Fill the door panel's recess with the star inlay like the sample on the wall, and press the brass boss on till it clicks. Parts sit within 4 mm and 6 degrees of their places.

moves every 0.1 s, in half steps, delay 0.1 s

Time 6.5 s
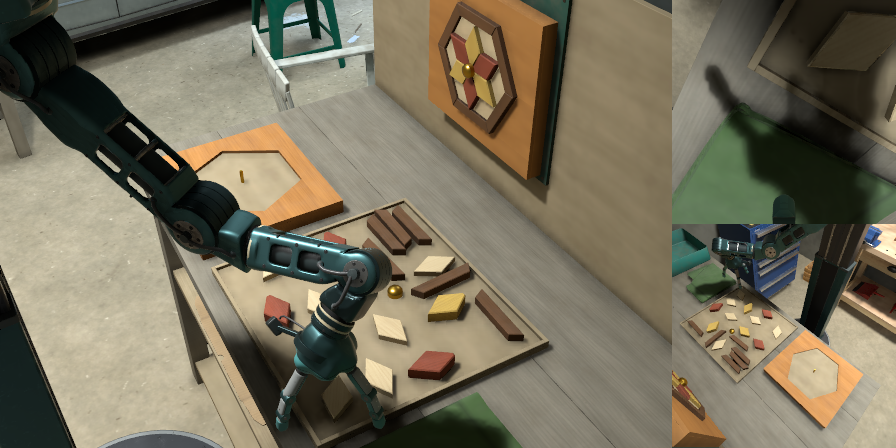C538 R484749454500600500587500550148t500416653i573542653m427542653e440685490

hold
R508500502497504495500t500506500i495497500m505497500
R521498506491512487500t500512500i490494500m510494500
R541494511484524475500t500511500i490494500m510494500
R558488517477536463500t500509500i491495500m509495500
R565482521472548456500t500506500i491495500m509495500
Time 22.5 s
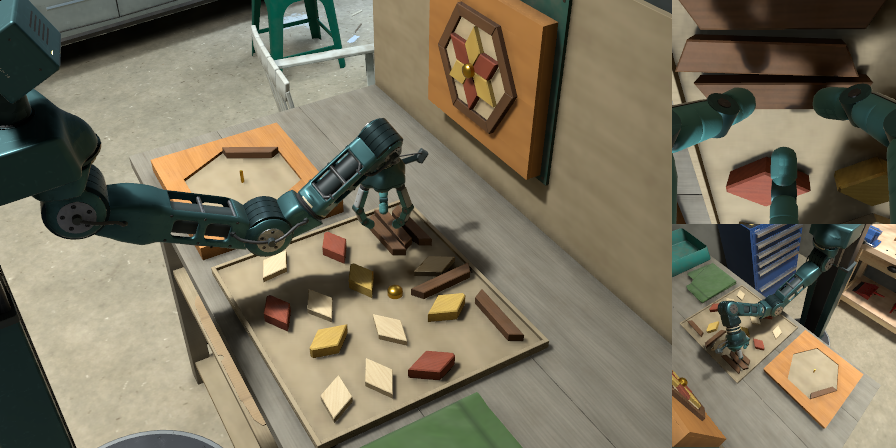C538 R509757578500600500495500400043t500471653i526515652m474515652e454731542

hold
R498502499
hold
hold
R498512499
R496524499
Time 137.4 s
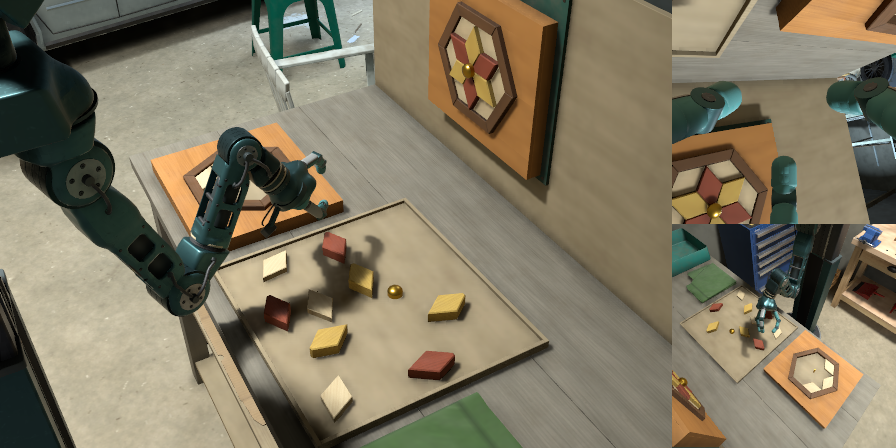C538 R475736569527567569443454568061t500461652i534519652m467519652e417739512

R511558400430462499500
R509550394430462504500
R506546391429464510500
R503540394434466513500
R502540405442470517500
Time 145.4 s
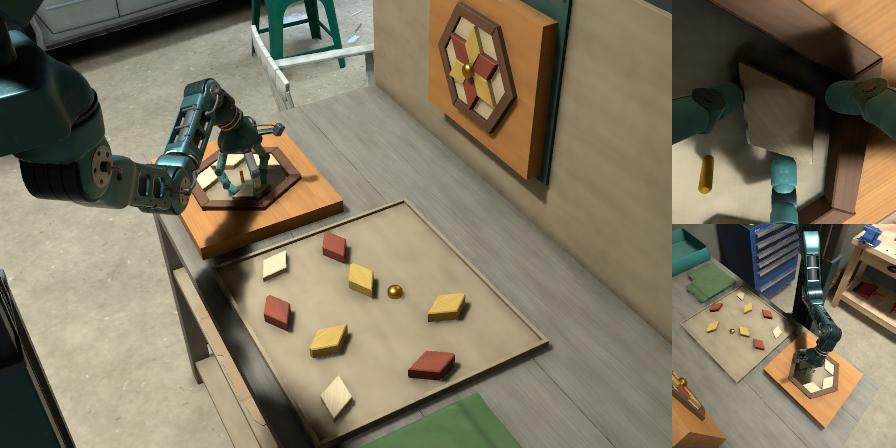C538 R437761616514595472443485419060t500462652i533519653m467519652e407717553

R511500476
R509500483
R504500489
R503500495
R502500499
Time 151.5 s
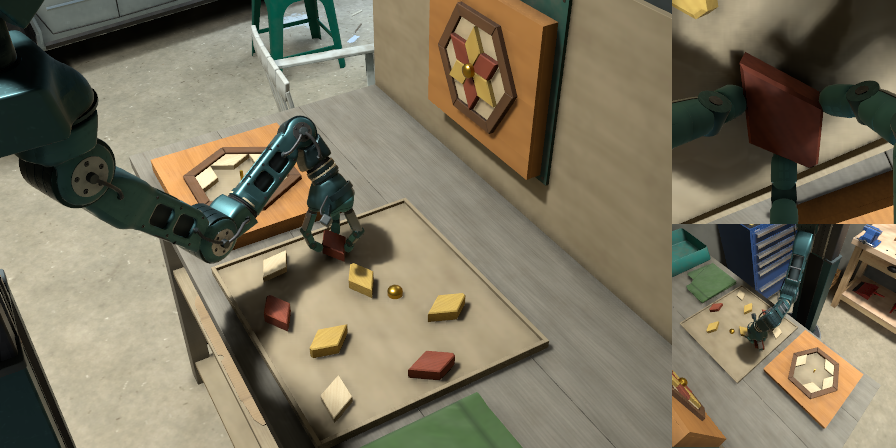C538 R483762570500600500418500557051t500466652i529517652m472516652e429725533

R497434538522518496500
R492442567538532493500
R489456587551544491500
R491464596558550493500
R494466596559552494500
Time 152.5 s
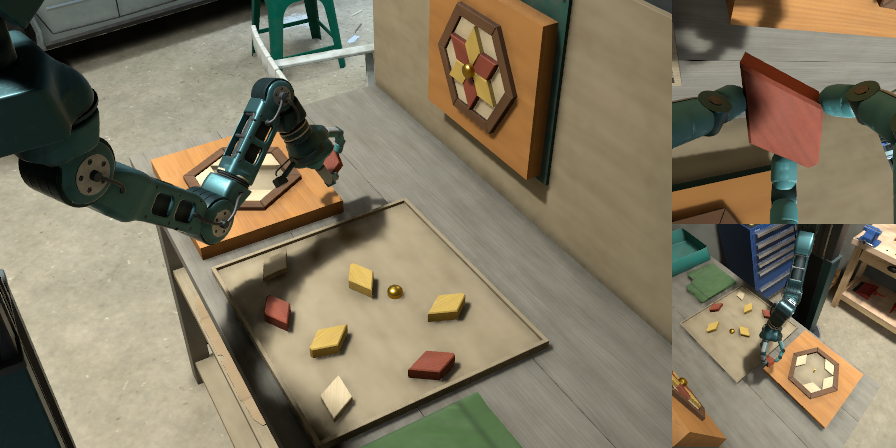C538 R482738610534570562478441578051t500466652i529517652m472516652e427721541

R493474549546562520500
R492482542541564524500
R492486539539564528500
R491490537538564529500
R490496536536564530500
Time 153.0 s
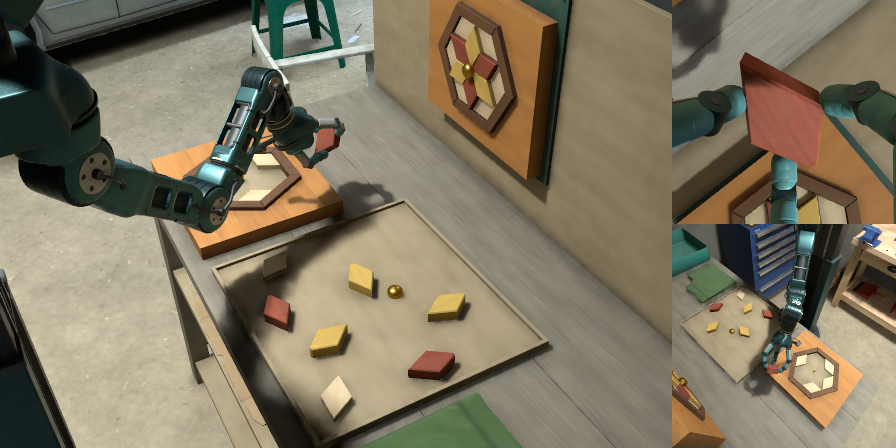C538 R480733621557557559531418549051t500466652i529517652m472516652e425718545

R486502534535564531500
R482510532532564534500
R473516531528564539500
R468520530525564541500
R458526528522562544500
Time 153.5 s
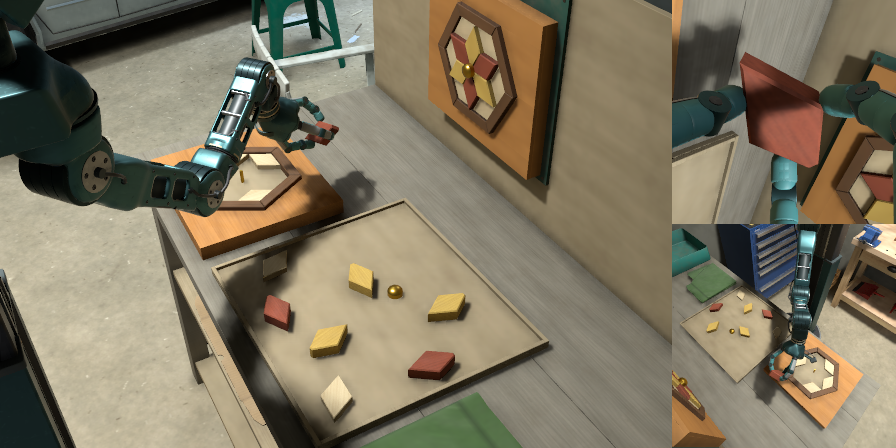C538 R475736630567564539570428497051t500466652i529517652m472516652e423713552

R451530525520562545500
R443532524517560548500i489492496m509496498
R437534524514560550500
R430532524509560551500
R423530525506558553500i489492496m509496497
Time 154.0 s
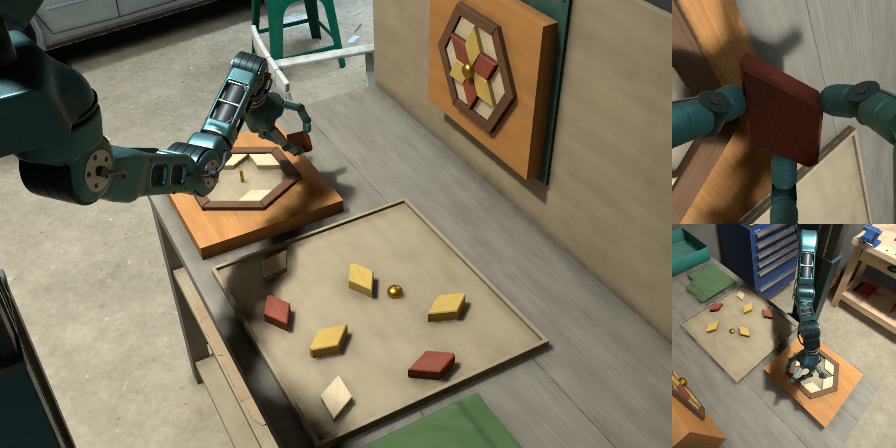C538 R459745636550585515578464448051t500466652i529517652m472516652e421706558

R416526523505558555500i489492496m509496497
R410522522502556554500i489492496m509496497
R413516522499552551500i489492496m509496497
R421510519499546547500i489492496m509496498
R441508516499534534500i489492496m509497498
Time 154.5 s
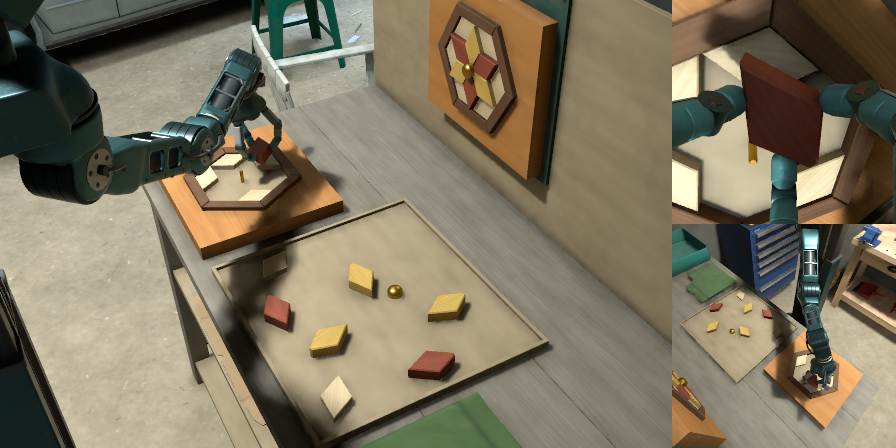C538 R436751641510599501553496415051t500466652i529517652m472516652e419699563

R462510510499522521500i489492496m509497497
R481506505499510511500i489492496m509496497
Ri489492496m509496497
Ri489492496m509497497
Ri489492496m509497497
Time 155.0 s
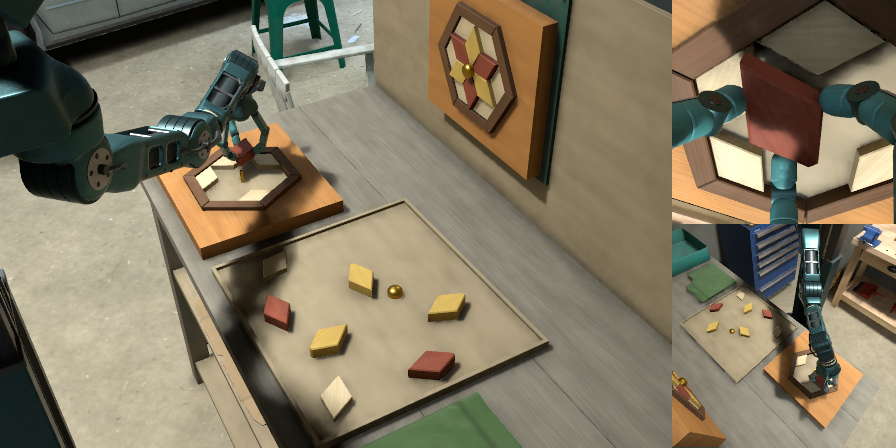C538 R431752642500600500544500410051t500466652i529517652m472516652e418697564

Ri489492496m509497498
Ri489492496m509497498
Ri489492496m509497498
R502500499i489492496m509497497
Ri489492496m509497497
Ri489492496m509497497
Ri489492496m509497498
Ri489492496m509497498
R499504498502502499500i488491496m509497498
R499510498500502497500i488491495m509497497
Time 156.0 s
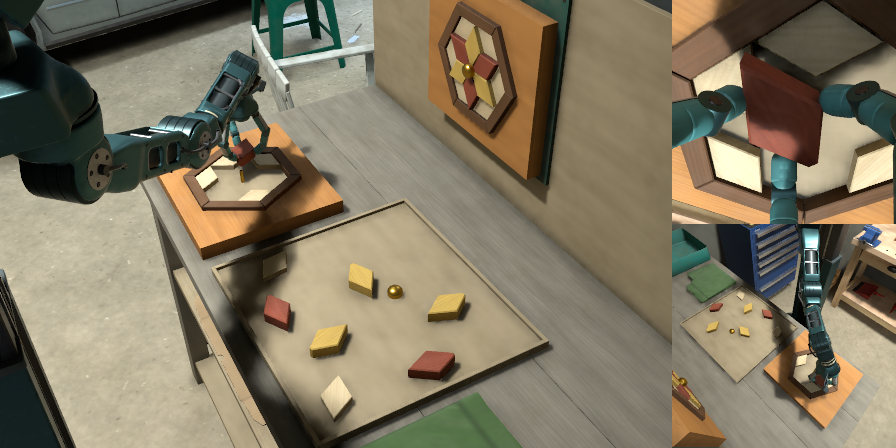C538 R431752642500600500544500410051t500466652i529517652m472516652e418698564

R499516496i488491495m509497497
R499518496i489492496m509497497
R499520496i490492496m509497497
R500522497i490492496m509497497
R500520500i489492496m509497497
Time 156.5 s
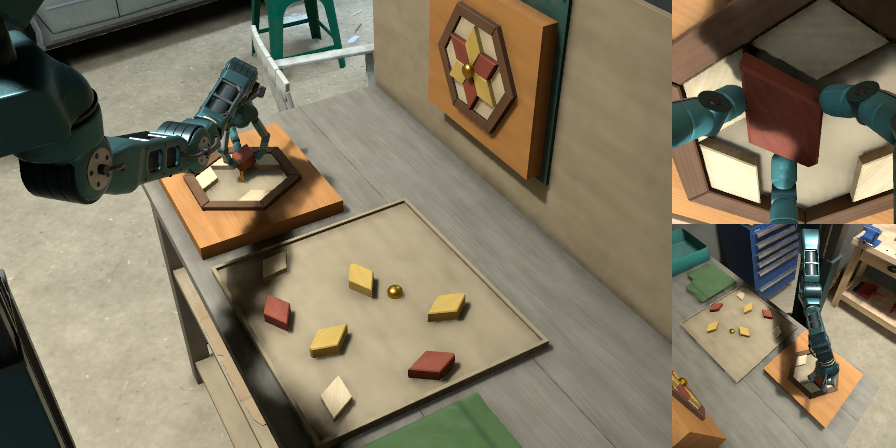C538 R431757641501600500544499410051t500466652i529517652m472516652e417700563

R500516500i489491496m509497498
R500510503i489492496m509497498
R500506503i489492496m509497498
R500500503i489492496m509497497
Ri489492496m509497497
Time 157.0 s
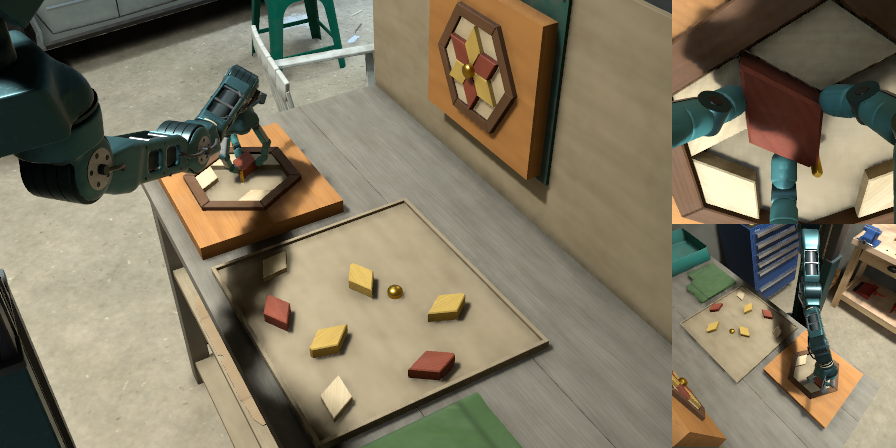C538 R431760642501600500544499410051t500466652i529517652m472516652e417699563

Ri489491496m509497497
Ri489491496m509497498
Ri489492496m509498498
Rt500504499i494496498m504499499
Rt500499500i499500500m501500500
Ri501500500m499500500
Rt500498500i501501500m499501500
Rt500498500i501501500m498501500
hold
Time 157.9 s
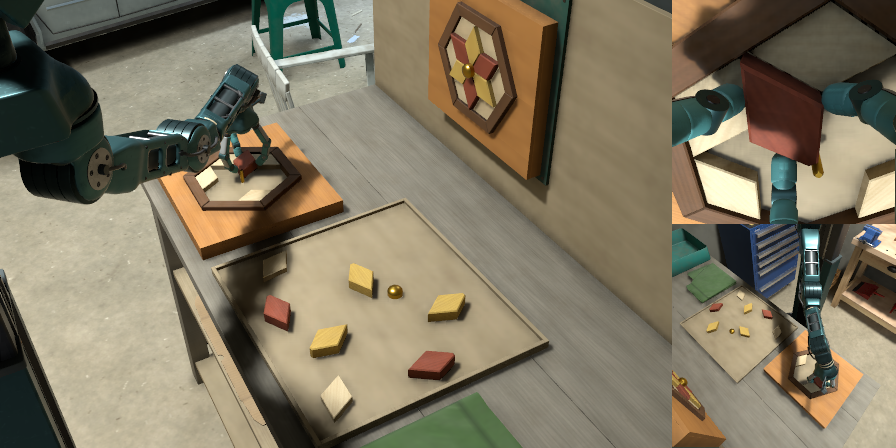C538 R431760642501600500544499410055t500464652i531518653m470517652e417699563

Ri501501500m498501500
Rm498501500
Rt500499500i501501500m498501500
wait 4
R500490500e498490501
R500474500e498474501
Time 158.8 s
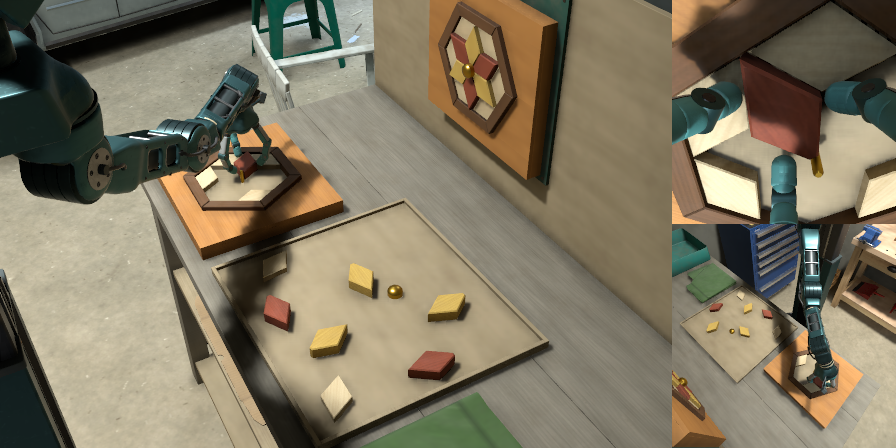C538 R431760642501600499544499410059t500462652i533519653m467519652e417699564

R501456502e500462500
R500450500e499460498
R502452499e499460498
R500466497e499460498
R500484500e498470501
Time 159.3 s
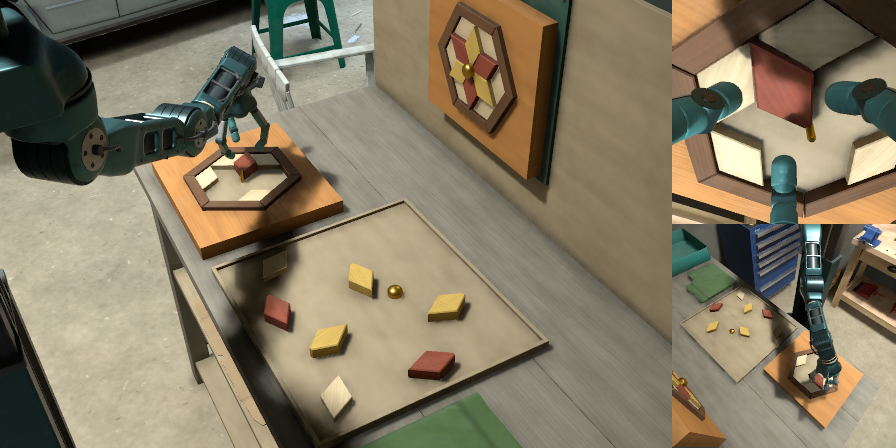C538 R431748642501600500544499410059t500462652i533519653m467519652e417688563

R500496500e498486501
R500500500e498498501
hold
hold
R506500482500504500500t500499500i501501500m499501500
R514500459500508500500
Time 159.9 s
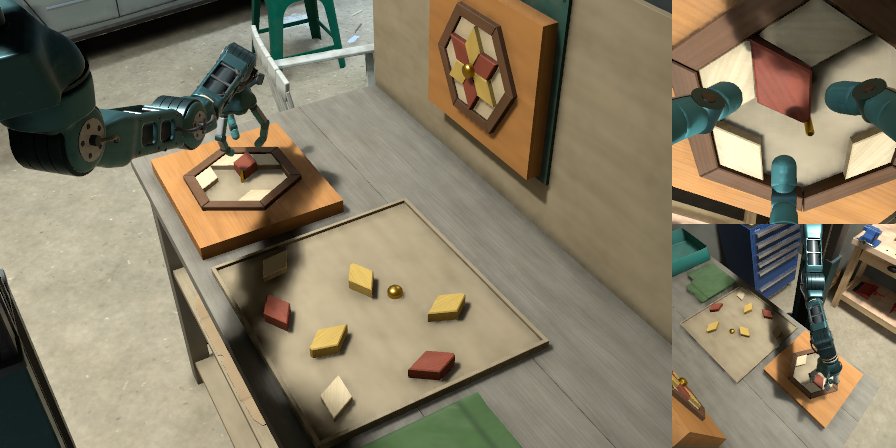C538 R431748642501600500544499410059t500462652i533519653m467519652e417688563

R523502429500514500500
R530500405500516500500
R535502386500520500500
R538502376499522498500
R540504372497522500500
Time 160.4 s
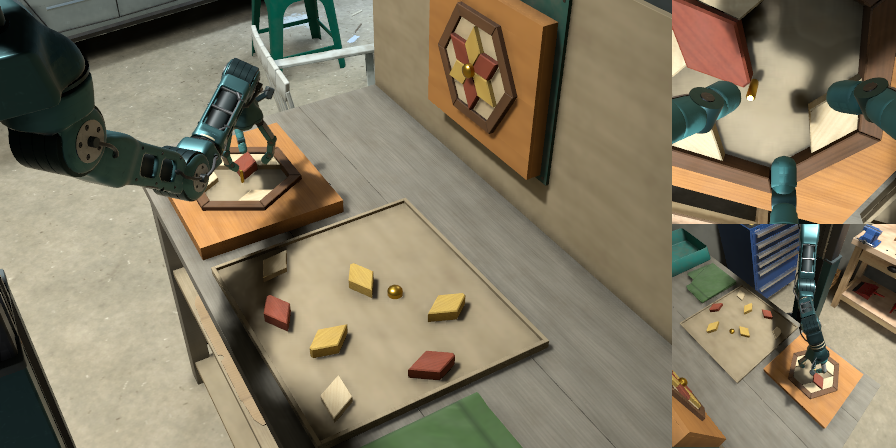C538 R438748620501600501531500405062t500461652i534519653m466519652e417711543

R541504371498522501500
R541504371498524501500
R541502371498524501500
R541502371497524500500
R541502371497522500500
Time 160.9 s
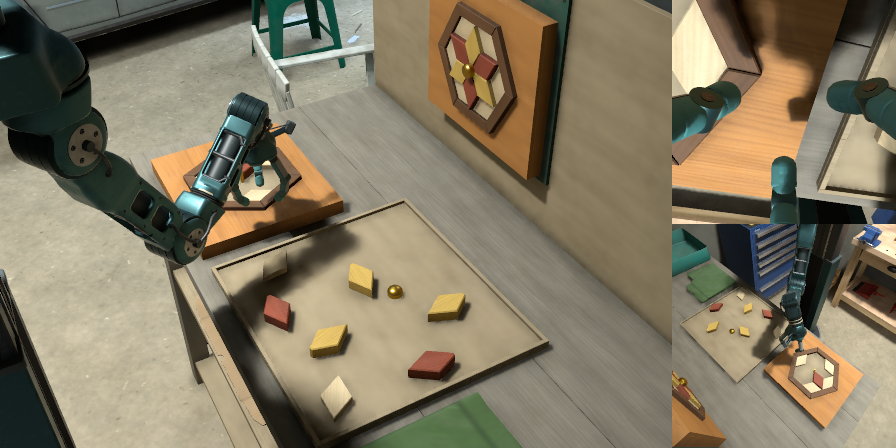C538 R448749587501600501511500401062t500461652i534519653m466519652e416724520

R541504371498522501500
R541504371498522501500
R541504371497524500500
R543502373497524500500
R543502373500522500500
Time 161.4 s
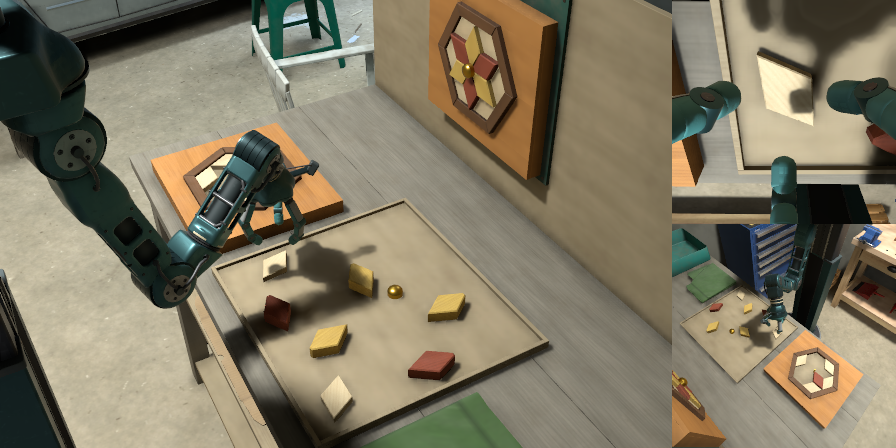C538 R458749554501600500490500401062t500461652i534519653m466519652e412730503

R543504373500522500500
R543504370497524500500
R543502370497524500500
R543502370498522501500
R544504371500522500500
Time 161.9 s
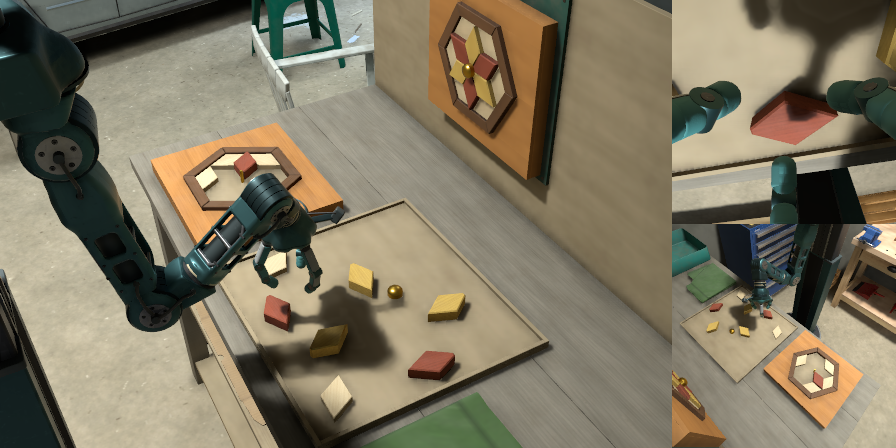C538 R468750521501600500470501405062t500461652i534519653m466519652e410731494

R544504371499522498500
R543502370497524500500
R543502370497524500500
R543504373498522501500
R538512386500520500500
